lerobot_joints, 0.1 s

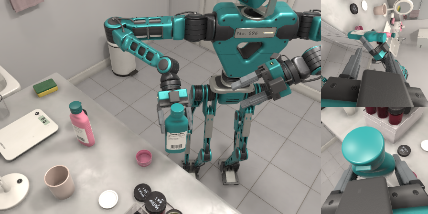R joints 107 96 -112 139 -136 48 -126, 433 -322 185, 80 10 -59, 12 -99 0, 78. L joints 107 18 -91 91 128 -39 46, 442 -148 334, 2 -85 -53, -30 -51 81, 54. Torso joints 212. Camera 979 -401 844, -70 3 -71, 4 100 0
{"right_j1.pos": 107.2, "right_j2.pos": 96.2, "right_j3.pos": -112.0, "right_j4.pos": 139.3, "right_j5.pos": -135.6, "right_j6.pos": 48.2, "right_j7.pos": -126.3, "right_grip.pos": 83, "left_j1.pos": 107.4, "left_j2.pos": 18.4, "left_j3.pos": -91.1, "left_j4.pos": 90.5, "left_j5.pos": 128.2, "left_j6.pos": -39.1, "left_j7.pos": 46.0, "left_grip.pos": 58, "t1.pos": 211.9}

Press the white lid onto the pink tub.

{"right_j1.pos": 106.7, "right_j2.pos": 101.4, "right_j3.pos": -111.3, "right_j4.pos": 140.3, "right_j5.pos": -139.1, "right_j6.pos": 52.7, "right_j7.pos": -122.1, "right_grip.pos": 73, "left_j1.pos": 108.7, "left_j2.pos": 22.1, "left_j3.pos": -91.2, "left_j4.pos": 93.4, "left_j5.pos": 130.5, "left_j6.pos": -40.1, "left_j7.pos": 44.6, "left_grip.pos": 100, "t1.pos": 211.6}
